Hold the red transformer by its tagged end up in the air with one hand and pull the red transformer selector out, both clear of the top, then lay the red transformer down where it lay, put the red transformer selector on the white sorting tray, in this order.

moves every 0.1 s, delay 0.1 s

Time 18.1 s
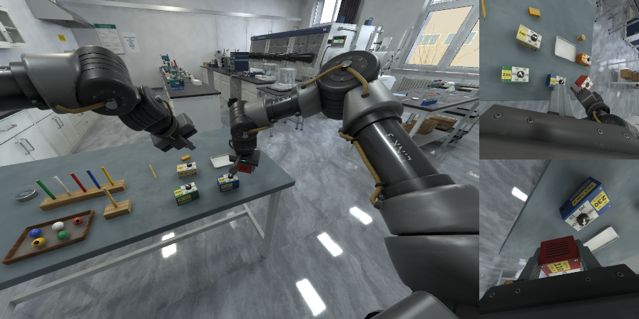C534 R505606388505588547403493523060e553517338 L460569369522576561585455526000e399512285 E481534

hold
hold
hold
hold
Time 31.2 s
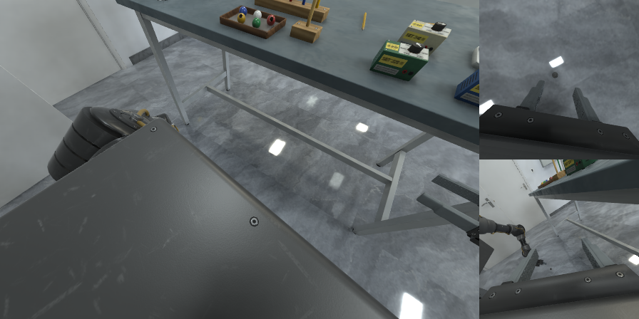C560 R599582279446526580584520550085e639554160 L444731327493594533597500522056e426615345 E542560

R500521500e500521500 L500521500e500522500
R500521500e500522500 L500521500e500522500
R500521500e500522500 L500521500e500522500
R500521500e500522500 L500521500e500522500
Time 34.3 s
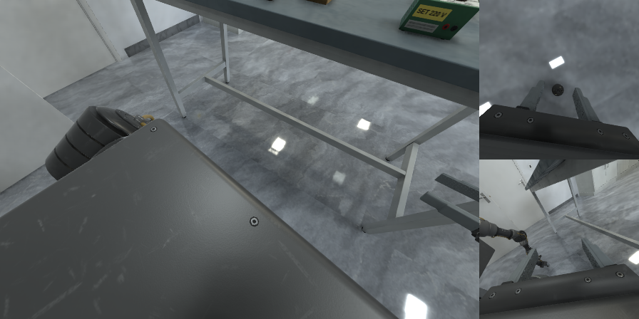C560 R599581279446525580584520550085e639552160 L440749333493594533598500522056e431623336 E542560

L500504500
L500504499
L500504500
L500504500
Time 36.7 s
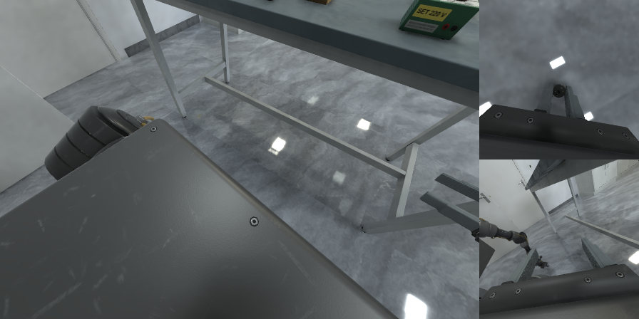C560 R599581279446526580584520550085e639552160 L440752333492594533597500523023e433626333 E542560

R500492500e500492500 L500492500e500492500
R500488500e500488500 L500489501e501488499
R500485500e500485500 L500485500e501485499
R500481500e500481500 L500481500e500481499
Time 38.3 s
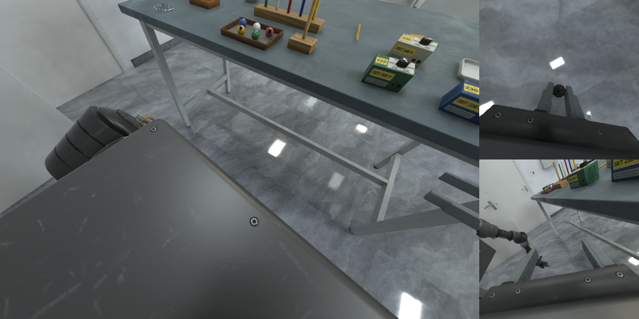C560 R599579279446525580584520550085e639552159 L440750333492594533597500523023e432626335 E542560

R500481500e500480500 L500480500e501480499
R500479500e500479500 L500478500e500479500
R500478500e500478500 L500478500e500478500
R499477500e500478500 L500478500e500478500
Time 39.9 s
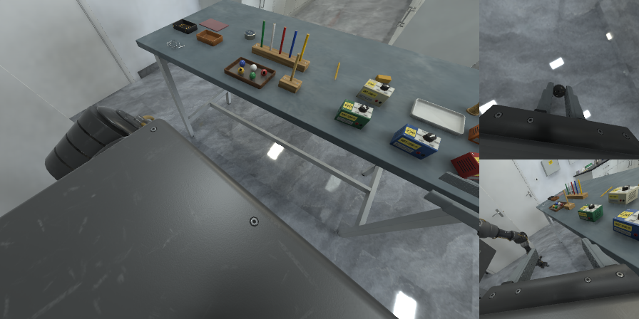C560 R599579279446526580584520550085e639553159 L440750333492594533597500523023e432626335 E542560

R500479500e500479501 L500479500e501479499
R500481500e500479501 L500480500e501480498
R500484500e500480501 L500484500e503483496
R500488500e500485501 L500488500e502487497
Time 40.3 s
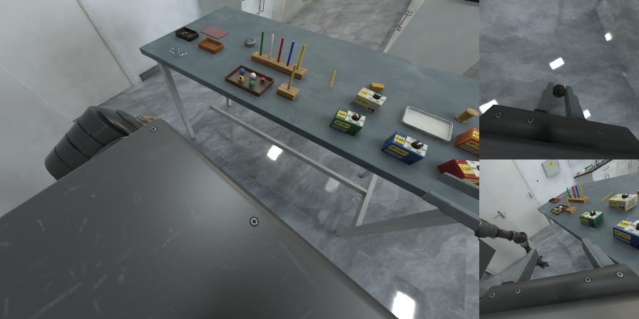C560 R599580279446526580584520550085e639553159 L440751333492594533597500523023e432626334 E542560

R500492500e500491500 L500492500e501492499
L500496500e500496500
hold
hold
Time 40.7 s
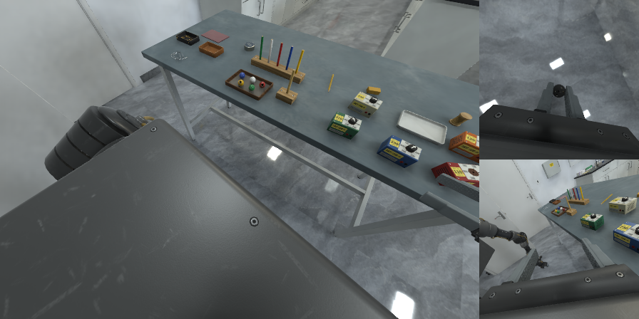C560 R599581279446525580584520550085e639552160 L440752333492594533597500523023e433626333 E542560

hold
E495497
E476488
E445473
E410457
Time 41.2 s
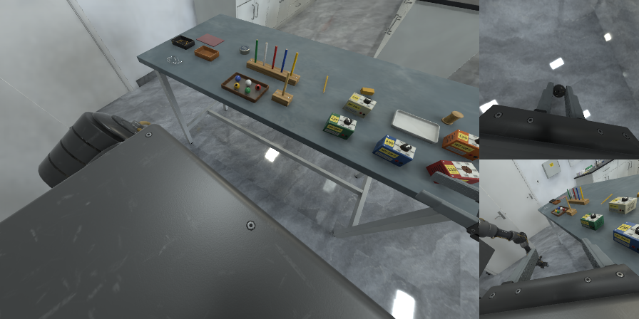C559 R598581282444525579583520552085e641552163 L438753331491594533597500525023e430626331 E541559

E383444
E367436
E366436
E380443
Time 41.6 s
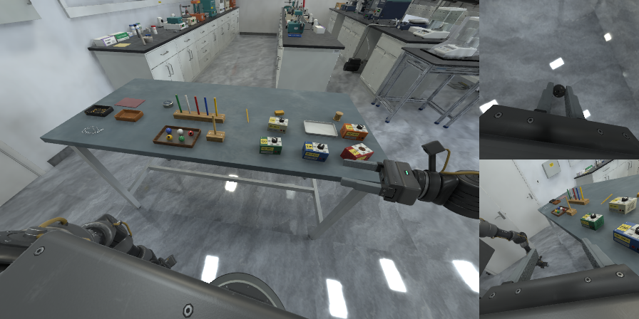C545 R561586321412526541546520586085e657557239 L397757285476594524572500570023e391631282 E511545

E408456
E444473
hold
hold
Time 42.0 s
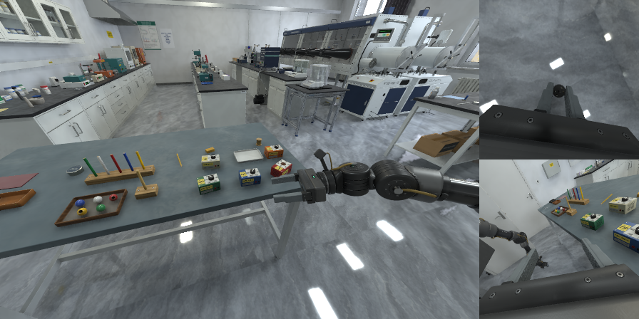C535 R523590336403525505511520597085e642561296 L384761242469594514541500591023e379635236 E489535

hold
hold
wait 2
R500499500500500500485 L502497503500500499500
L506494506500500498500
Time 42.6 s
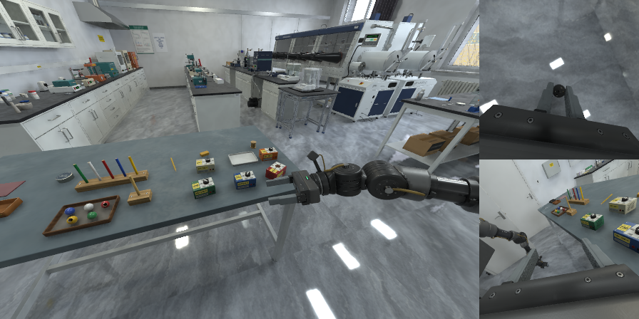C534 R520590337403525503509520598085e641561299 L383761240468594513539500592023e379635234 E488534

L510489512500501495500
L515484517499502493500
L521477523499502490500
L526471528500502488500
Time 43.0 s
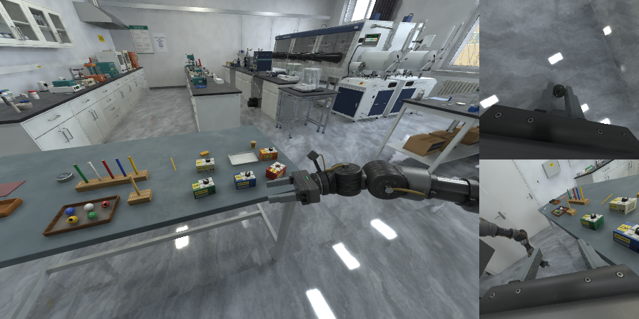C534 R520590337403525503509520598070e641561299 L389756245476596513540498591023e375631236 E488534

L530465532500503487500
R500500499 L533461534501503486500
L534459534501504485500e481474515
L533457533501504485500
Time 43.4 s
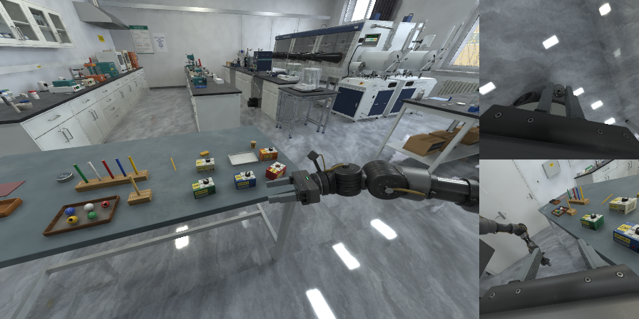C534 R520590337403525503509520598070e641561299 L401741259495599514543489590023e366621241 E488534

L532456531501504486500
L531455530502504487500
L532454529502504487500
R500500500 L531453529503504487500e490478512
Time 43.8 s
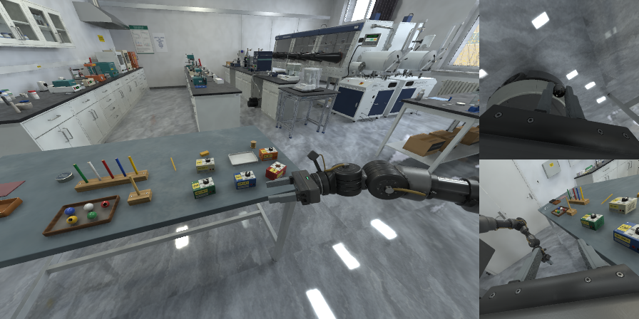C534 R520590337403525503509520598070e641561299 L413724270513598516545480587023e359611246 E488534

L531452528503505487500
L531452527503505488500
L531451526503505488500
L530450525503505488500
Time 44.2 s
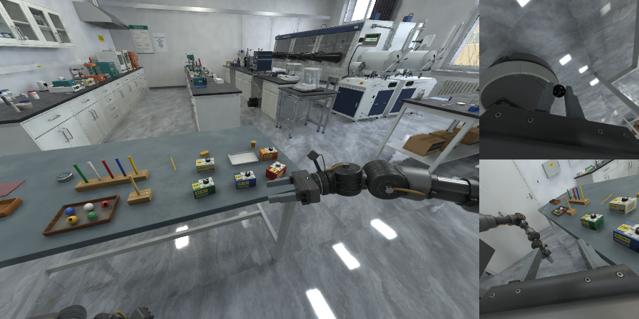C534 R520589337403525503509520598070e641561299 L426704282531593519546468583023e355602251 E488534

L529449524504504488500e496480512
L529448524504504489500
L528449522504505490500
L529447522504505489500
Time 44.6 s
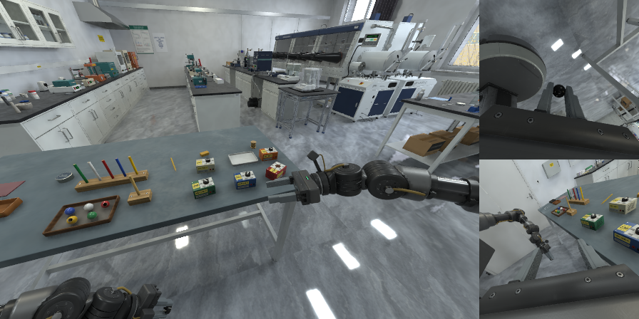C534 R520590337403525503509520598070e641561299 L440680293549585521545455577023e354594256 E488534

L528447521504505489500
L527446521504505490500e501480516
L527447520505505490500e502479517
L527446521505505490500e503480517
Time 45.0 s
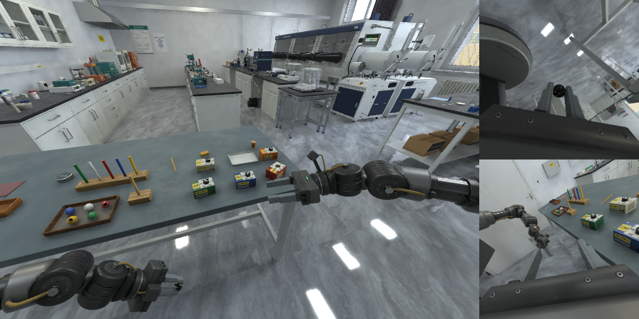C534 R520590337403525503509520598070e641561299 L452657302562575522542444571023e354587262 E488534

L525447523504505491500
L523447525504506492500
R500500501 L521450528505506492500
R499499502 L520451532505505492500
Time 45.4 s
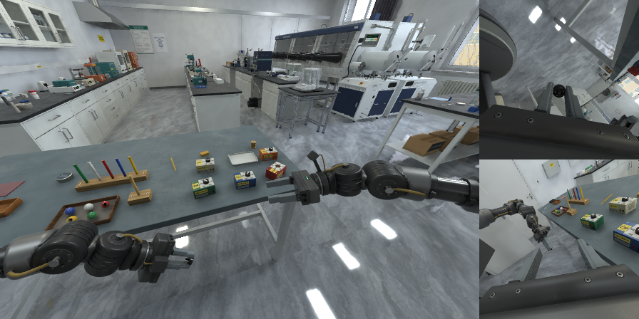C534 R520590337403525503509520598070e641561299 L461638311572566521540435565023e356578270 E488534

R497498506499502501500 L519454536504505492500
R496497511499503503500 L519456539503505492500e513482522
R494496517498505504500 L519458542503504491500
R492495522497506505500 L519461543503504490500
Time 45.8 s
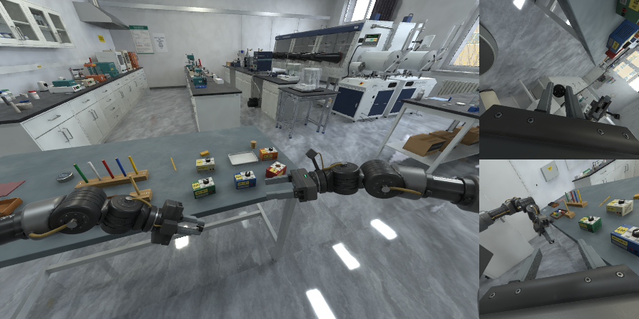C534 R519588340403523506511521597070e640561300 L470615328581555519537427557023e361570279 E488534

R489493527497508507500 L519462545502504489500
R488492532497509508500 L519463546502504489500
R487492534496509509500 L520464547502504489500
R488491535496509509500 L522465547502504488500
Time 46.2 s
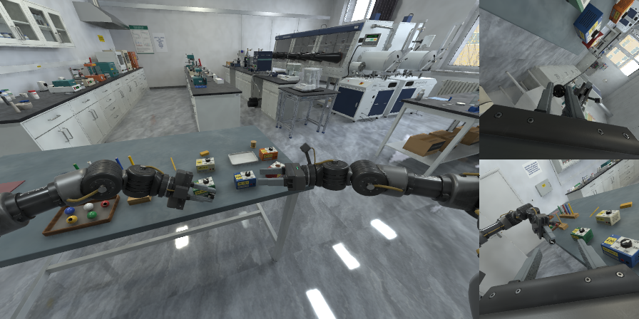C534 R515585352402514516519528594070e636564305 L479599346590541514528420553023e370568289 E488534

R488491535496510509500e484506517 L523467548501504485500
R488491534496509509500 L522470549501503484500
R488491532496508509500 L519475547502503483500
R490493529497508508500 L517480543502502483500
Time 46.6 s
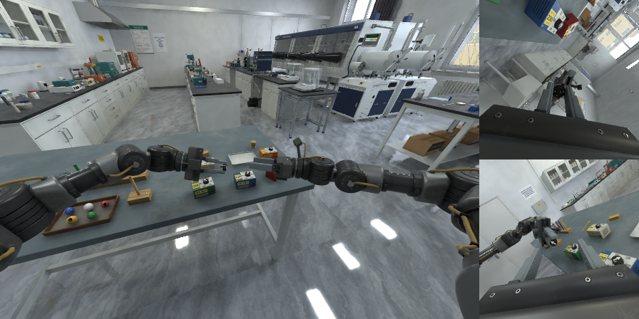C534 R509582367404503528527536589070e629567312 L488586367597521509514415550022e385569300 E488534

R492494523497507507500 L514486537501501484500
R493495518498505506500 L511489531501500486500
R495496512499503504500 L506494521501500489500
R497498507499502502500 L503496513501500493500
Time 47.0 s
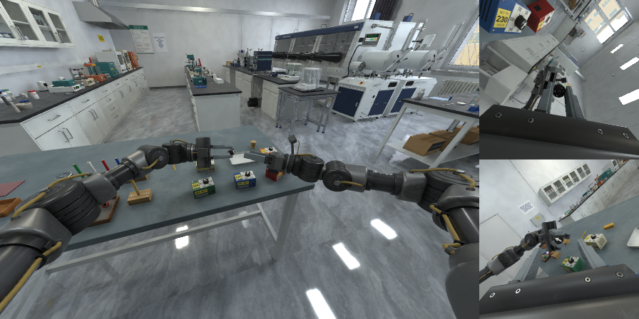C534 R506580376407495536530542585070e624571317 L493580381600500507497413548022e403574308 E488534

R499498504 L501499506500500497500
hold
hold
R500500499
hold
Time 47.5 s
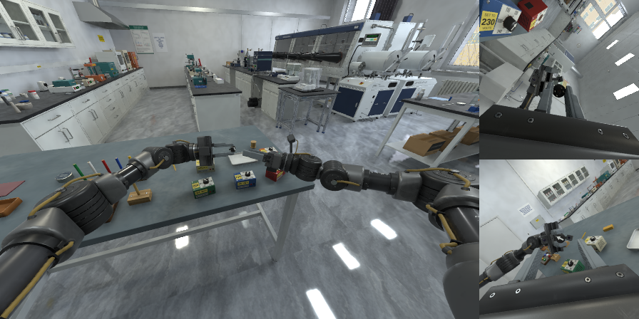C534 R506579378407494537531543585070e622572318 L494580384600495507493413548022e408575310 E488534

hold
R497500501500500500470
R493500503
R486499506
R481499508
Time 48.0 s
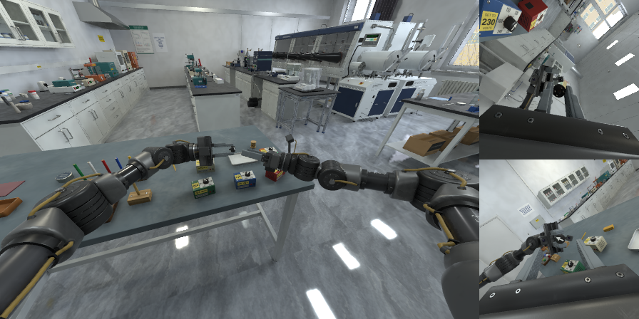C534 R504579378407494537531543585059e621572319 L494580384600496507493413548022e408575310 E488534

R479499509500501501500
R481499509
R485499507 L500499499
R489499504
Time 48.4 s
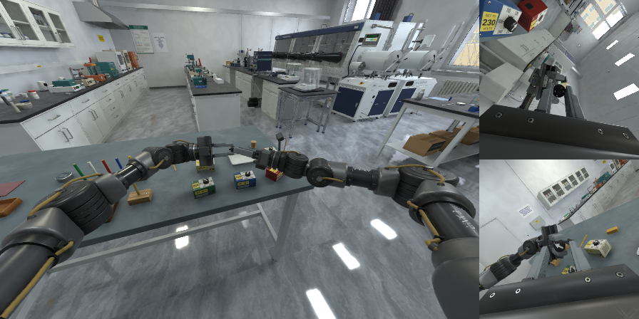C534 R496579382408493537531544584040e614573324 L494580384600496507493413548022e408575310 E488534

R493500503
R496500501
hold
R500500500
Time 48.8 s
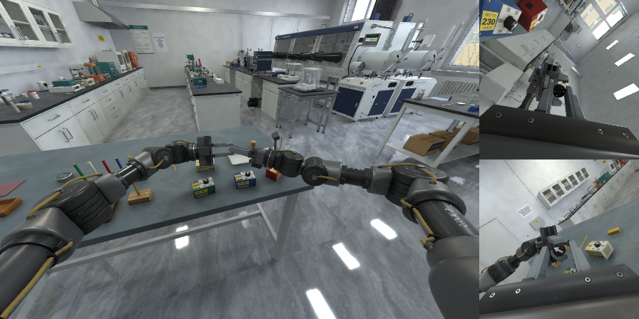C534 R493579383408493538531544584040e611574326 L494580383600496507493413548022e408575310 E488534

hold
hold
R500500500500500500460 L500500500
hold
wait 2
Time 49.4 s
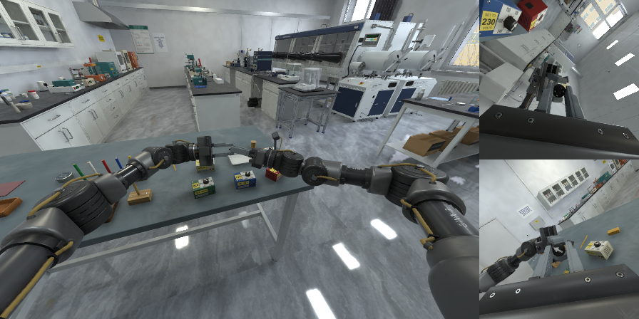C534 R493579383408493538531544584026e611574326 L494580383600496506493413548022e408575310 E488534

R500500500
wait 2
L500500500500500499533
hold
L500499499500500500500
L500499499
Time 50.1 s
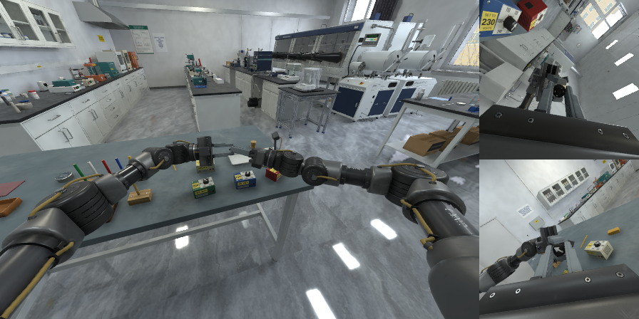C534 R493579383408493538531544584023e611574326 L494580384600495507492413548022e408576310 E488534

hold
hold
L500500500
hold
hold
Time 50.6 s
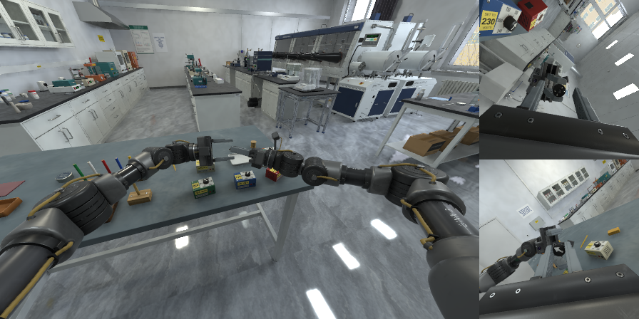C534 R493579383408493538531544584023e611574326 L494580383600495507493413548055e408575310 E488534

hold
R502499499 L497500500
R504498499 L493501501
R507500501500501498500 L489501501
R510503506499503496500e505491498 L485500498
R510508515497506492500e503486500 L483496492
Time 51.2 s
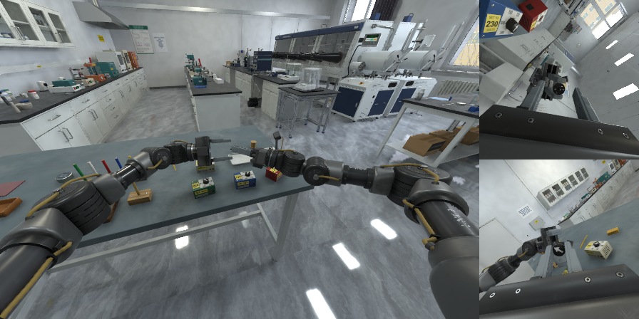C534 R494579383408494538532544584023e612573325 L492580384600495507493413548055e407575309 E488534

R508514526496509488500e497484504 L485490483
R506520535495512484500e489483509 L488486477
R505524541494515482500e483480512 L491484474
R504525543493516481500 L495485478
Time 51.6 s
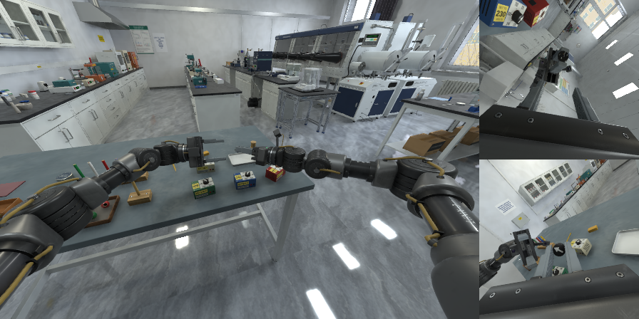C534 R498585394413510549548541577023e611568327 L485577378600495507493413548055e396576305 E488534

R504525544493516480500 L497489484
R505526545493516479500 L499495490
R506526545493515479500 L499498496
R506526544492515479500
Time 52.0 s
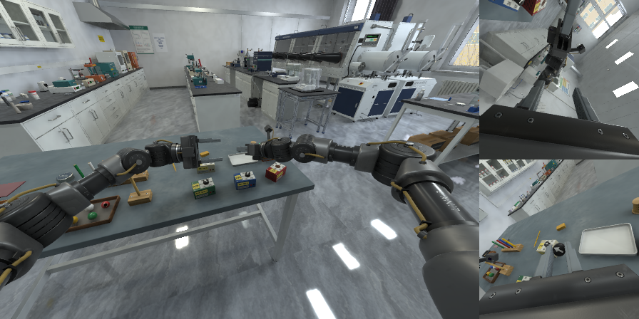C534 R500596412433538564574531560023e599560334 L484573371600495507493413548055e389577301 E488534

R506525543492516479500
R506525539493515480500
R505525535494513482500
R504527528495511486500
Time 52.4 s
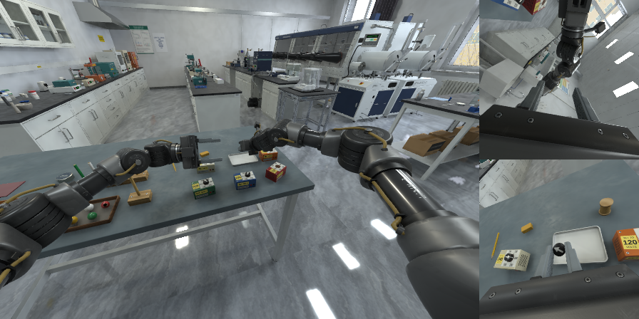C534 R503607430461561569591513540023e576554340 L484573370600495507493413548055e389577301 E488534

R503530519496508490500
R502530510498504494500
R501526504
R500520500
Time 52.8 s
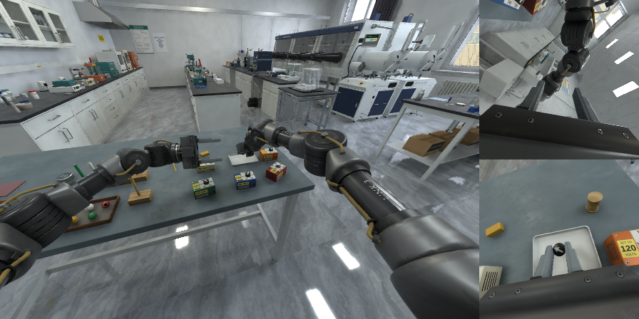C534 R505618439479569569596500529023e555559341 L484573370600495507493413548055e389577301 E488534

R500513499
R499508499
R499504500
R500502500
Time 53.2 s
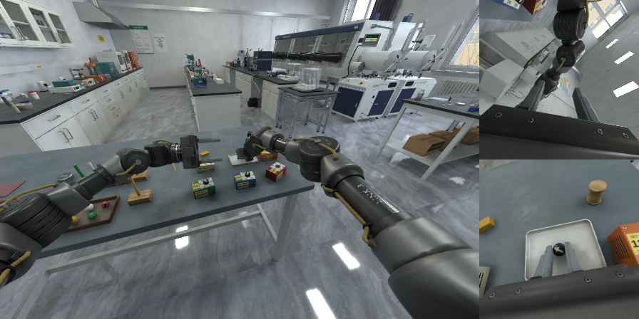C534 R504625439479569569596500529023e553563341 L484573370600495507493413548055e389577301 E488534

hold
hold
R500500500500501500533
hold
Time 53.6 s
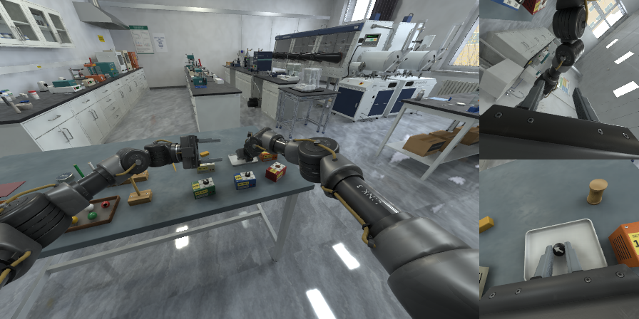C534 R504625439479569569596500529023e553563341 L484573370600495507493413548055e389577301 E488534

hold
hold
R500500499
hold
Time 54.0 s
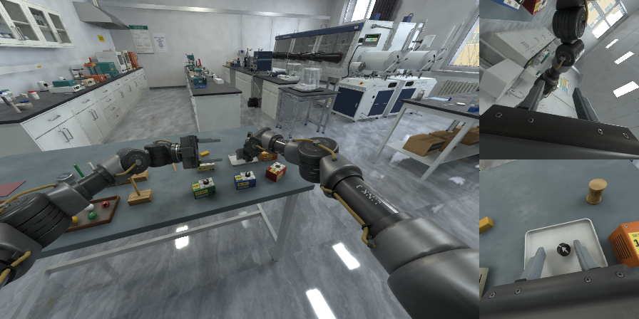C534 R504625439480569569596500528056e552563341 L484573370600495507493413548055e389577301 E488534

hold
hold
R500498500
R500495499
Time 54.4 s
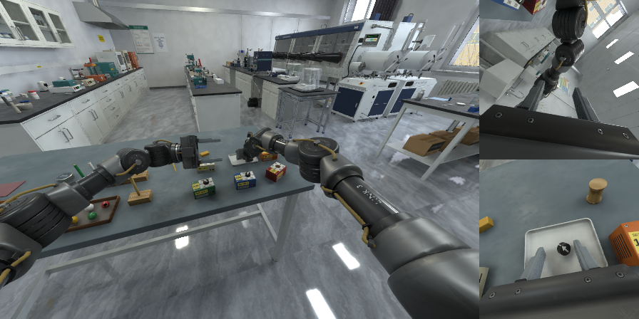C534 R504626439480569569596500528056e553563341 L484573370600495507493413548055e389577301 E488534

R501489497
R502483495
R503476491
R504471487
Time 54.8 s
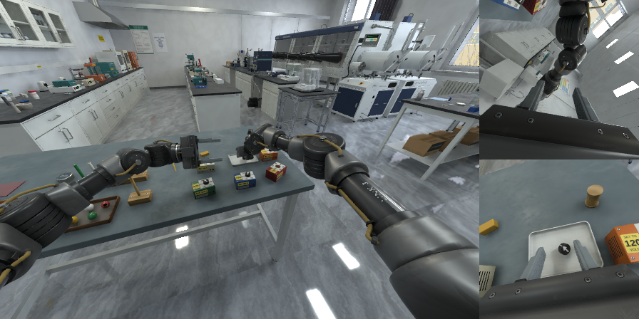C534 R505620437480569569596500528056e555560341 L484573370600495507493413548055e389577301 E488534

R505465484
R505464481e522471497
R505465481
R506469483
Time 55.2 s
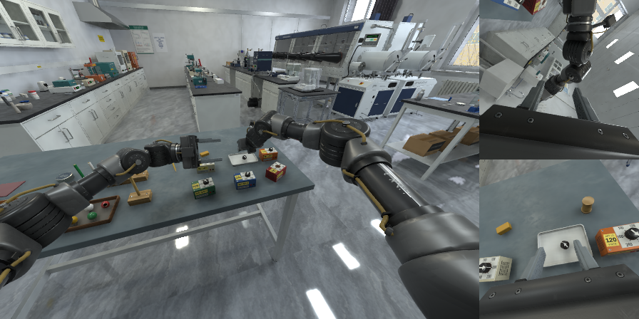C534 R506608431480569570596500528056e565550341 L484572370600495507493413548055e389577301 E488534

R505476487
R502484491
R501492495
hold
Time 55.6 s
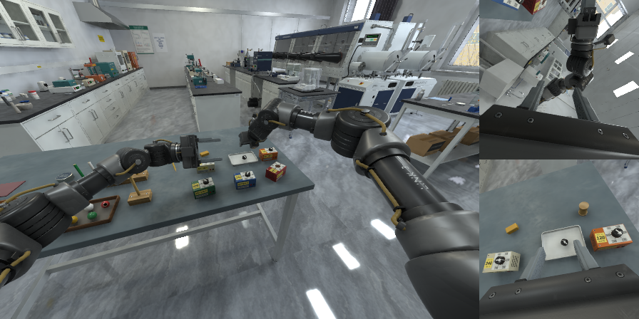C534 R508597425480569569596500528056e570542339 L484572370600495507493413548055e389576301 E488534

R500499500
hold
hold
hold
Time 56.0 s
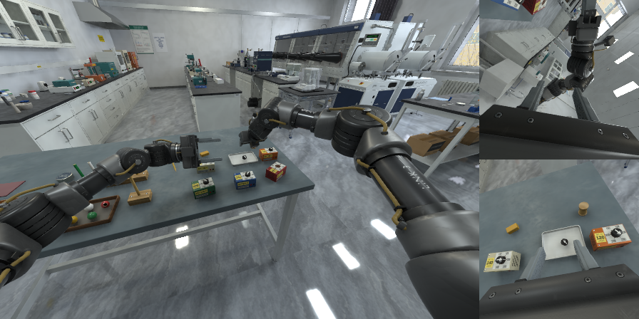C534 R508596425480569569596500528056e571542339 L484572370600495507493413548055e389576301 E488534

hold
hold
hold
hold
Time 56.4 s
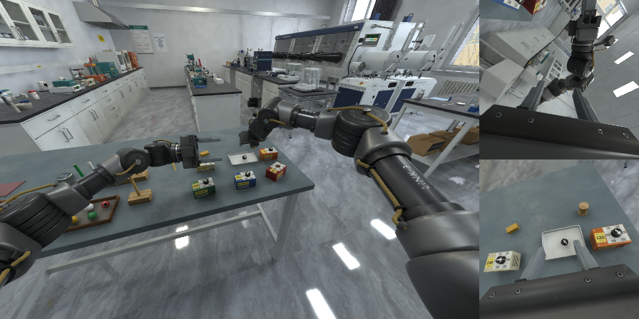C534 R508596425480569569596500528056e571542339 L484572370600495507493413548055e389576301 E488534

done
